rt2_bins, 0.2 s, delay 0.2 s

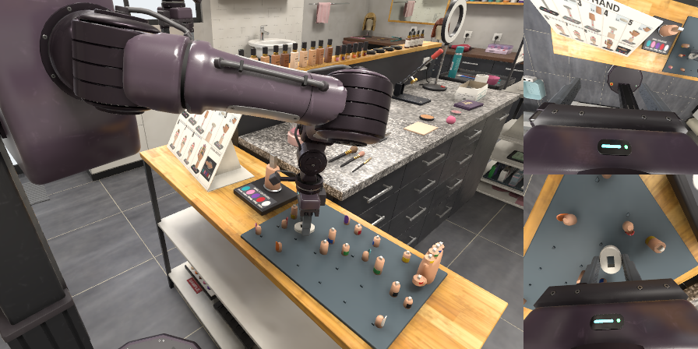R 476 -238 886, 0 0 -100, 72 69 0, 41. L 443 244 1278, 0 0 -100, 0 -100 0, 110. Base. Camera -84 -621 1437, 62 60 -51, 70 -71 1

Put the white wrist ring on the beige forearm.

0 140 158 156 128 127 82 183 128 128 128 128 128 128 0 128 128 128
